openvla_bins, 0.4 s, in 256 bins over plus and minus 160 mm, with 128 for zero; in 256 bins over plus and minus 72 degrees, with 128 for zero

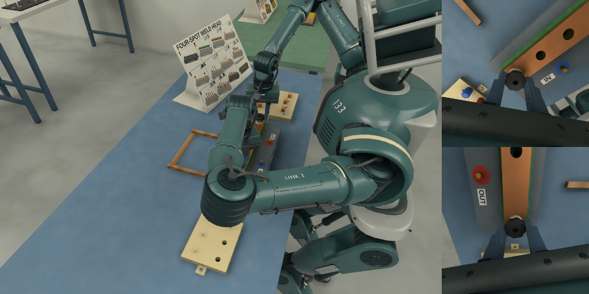R 142 -112 1063, 1 74 68, -99 -7 9, 32. L 52 53 882, 1 74 67, 96 -20 20, 31. Base. Camera 736, -1 -74 -68

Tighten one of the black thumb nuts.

128 128 128 128 128 128 109 127 128 128 128 128 128 108 128 128 128
